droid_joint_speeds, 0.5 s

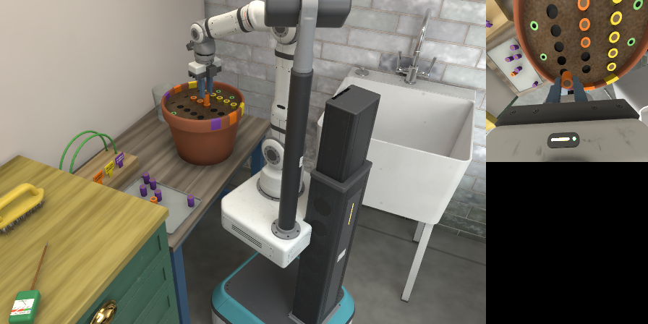R joints 2 -4 118 1 65 3, 423 -10 318, 0 1 -100, -8 -100 -1, 22. Torso joints 387. Base. Camera -576 920 1046, 52 -60 -61, -75 -67 1

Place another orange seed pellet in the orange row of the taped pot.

[0.22, 0.18, 0.05, 0.00, -0.23, -0.22, 0.88, 0.000, 0.000, 0.000, 0.000]
